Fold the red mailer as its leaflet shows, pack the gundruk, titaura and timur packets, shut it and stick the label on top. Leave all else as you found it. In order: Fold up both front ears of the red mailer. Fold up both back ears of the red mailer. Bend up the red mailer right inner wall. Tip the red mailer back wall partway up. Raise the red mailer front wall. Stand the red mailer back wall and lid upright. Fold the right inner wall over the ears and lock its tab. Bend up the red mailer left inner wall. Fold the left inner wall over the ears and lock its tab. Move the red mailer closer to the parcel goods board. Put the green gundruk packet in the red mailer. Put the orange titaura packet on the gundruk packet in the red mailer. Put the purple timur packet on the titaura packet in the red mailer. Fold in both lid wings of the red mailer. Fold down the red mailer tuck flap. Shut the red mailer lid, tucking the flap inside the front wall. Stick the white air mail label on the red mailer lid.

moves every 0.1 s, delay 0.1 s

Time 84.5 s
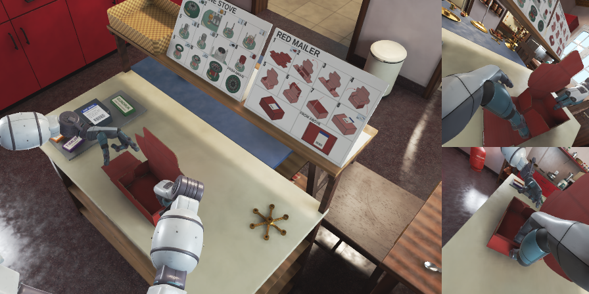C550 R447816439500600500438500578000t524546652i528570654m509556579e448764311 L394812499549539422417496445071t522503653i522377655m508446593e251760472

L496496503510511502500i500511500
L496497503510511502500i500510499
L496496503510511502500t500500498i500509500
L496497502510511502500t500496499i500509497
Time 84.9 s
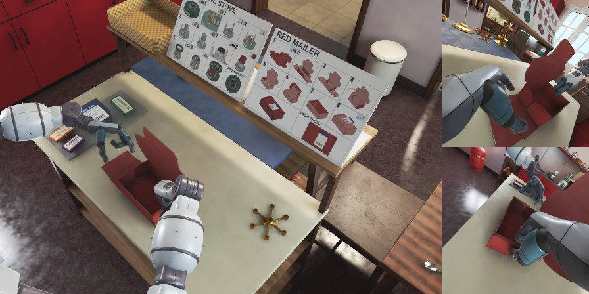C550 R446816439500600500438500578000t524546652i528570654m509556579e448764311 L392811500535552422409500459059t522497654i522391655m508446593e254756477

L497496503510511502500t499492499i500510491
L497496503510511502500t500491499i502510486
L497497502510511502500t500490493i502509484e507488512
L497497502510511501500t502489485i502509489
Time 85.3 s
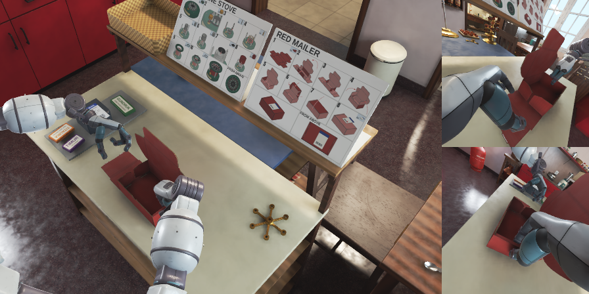C550 R446816439500600500438500578000t524546652i528570654m509556579e448764311 L390810501521564426403503475041t522487652i524405641m508446593e257752482

L497497502510511501500t502490482i501509495
L497498502510511501500t501492487i501510499
L498497502510511500500t500492494i501510500
L498498501510511499500t500491498i501505500
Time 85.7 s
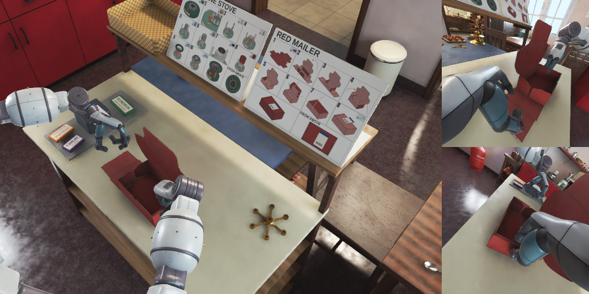C550 R447816439500600500438500578000t524546652i528570654m509556579e448764311 L388810502509575435400505492023t524475634i526417636m508446593e260749485

Rt505523491 L498499501510510499500t501492499i501504500
L498499501510510498500t500494499
L498499501510511498500t500494500
L498500501509511498500t500498500
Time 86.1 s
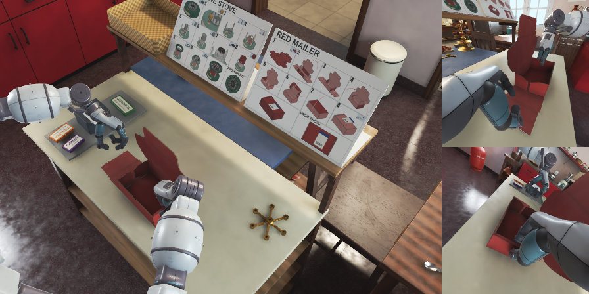C550 R447816439500600500438500578000t524546652i528570654m509556579e448764311 L386809504501585448401508511011t524465634i526421636m508446593e262747487

L498501501509511497500t500498500
L498501501509511496500t500502500i500501500
L499500501509510496500t500498498i500504498m500500498
L499501501509510495500t500499500i499500500m500500499
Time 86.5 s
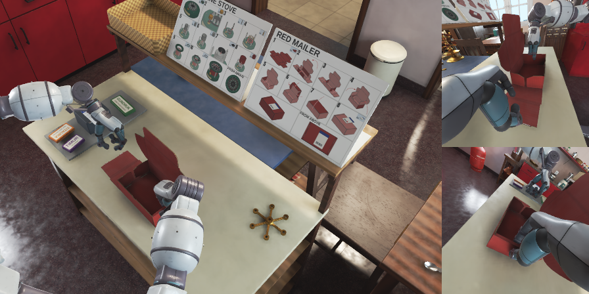C550 R447816439500600500438500578000t524546652i528570654m509556579e448764311 L385810504499591459404510525010t524465633i526422635m508446593e263746488

L499502501509510495500t500498499i500501499
L499502501509511495500t500499501i500498501m500500501e500497502
L500502501508511494500
L500502502508510494500
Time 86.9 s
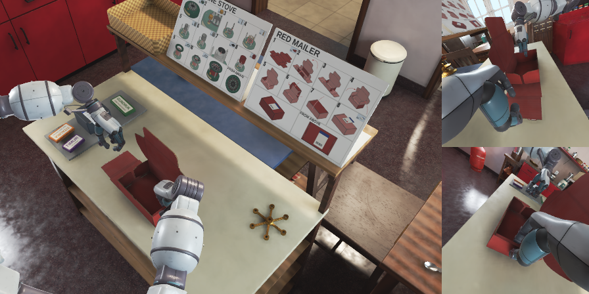C550 R447816439500600500438500578000t524546652i528570654m509556579e448764311 L385811505501596472410514542009t524463633i526422635m508446593e263746488

L499504501508510494500
L498504501509511494500
L498505500508511495500
L499506501508510495500
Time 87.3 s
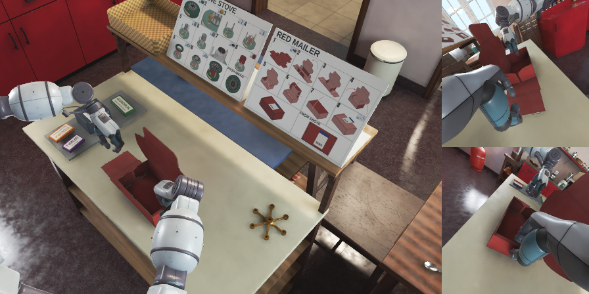C550 R447816439500600500438500578000t524546652i528570654m509556579e448764311 L385813506506598484420515558009t524462633i526421635m508446593e263746488

L499514501507510495500
L498522500505511496500
L499519500503508498500
L500508500
